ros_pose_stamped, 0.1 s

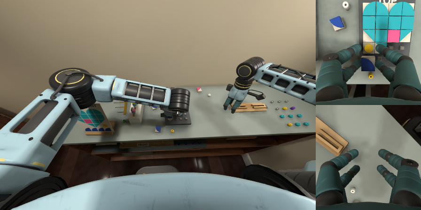R 416 -412 89, -19 -16 -97, -65 76 0, 36, tips 19 -26 131, 19 26 131, -19 26 131, -19 -26 131. L 404 -85 78, 34 0 -94, -1 -100 0, 26, tips 19 21 131, 19 -21 131, -19 -21 132, -19 21 131. Base. Head -3 56. Camera 124 -6 572, 55 -3 -83, -5 -100 0
right_pose: {position: {x: 0.4156, y: -0.4116, z: 0.0890}, orientation: {x: 0.343, y: -0.931, z: 0.041, w: 0.115}}
right_gripper: {position: 0.0362}
right_thumb: {thumb_x: 0.0186, thumb_y: -0.0259, thumb_z: 0.1310}
right_index: {index_x: 0.0186, index_y: 0.0265, index_z: 0.1307}
right_middle: {middle_x: -0.0186, middle_y: 0.0260, middle_z: 0.1311}
right_ring: {ring_x: -0.0186, ring_y: -0.0259, ring_z: 0.1309}
left_pose: {position: {x: 0.4036, y: -0.0853, z: 0.0779}, orientation: {x: -0.985, y: 0.006, z: -0.175, w: 0.001}}
left_gripper: {position: 0.0256}
left_thumb: {thumb_x: 0.0186, thumb_y: 0.0210, thumb_z: 0.1312}
left_index: {index_x: 0.0186, index_y: -0.0208, index_z: 0.1310}
left_middle: {middle_x: -0.0186, middle_y: -0.0213, middle_z: 0.1315}
left_ring: {ring_x: -0.0186, ring_y: 0.0208, ring_z: 0.1311}
base: {forward: 0.0000, left: 0.0000, turn_left: 0.000}
head: {pan: -0.050, tilt: 0.980}

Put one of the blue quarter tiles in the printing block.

right_pose: {position: {x: 0.4156, y: -0.4116, z: 0.0890}, orientation: {x: 0.343, y: -0.931, z: 0.042, w: 0.116}}
right_index: {index_x: 0.0186, index_y: 0.0265, index_z: 0.1306}
right_middle: {middle_x: -0.0186, middle_y: 0.0257, middle_z: 0.1310}
right_ring: {ring_x: -0.0186, ring_y: -0.0260, ring_z: 0.1310}
left_pose: {position: {x: 0.4037, y: -0.0863, z: 0.0665}, orientation: {x: -0.985, y: 0.013, z: -0.174, w: -0.002}}
left_gripper: {position: 0.0258}
left_thumb: {thumb_x: 0.0186, thumb_y: 0.0218, thumb_z: 0.1311}
left_index: {index_x: 0.0186, index_y: -0.0210, index_z: 0.1319}
left_middle: {middle_x: -0.0186, middle_y: -0.0167, middle_z: 0.1302}
left_ring: {ring_x: -0.0186, ring_y: 0.0163, ring_z: 0.1301}
base: {forward: 0.0000, left: -0.0001, turn_left: 0.000}
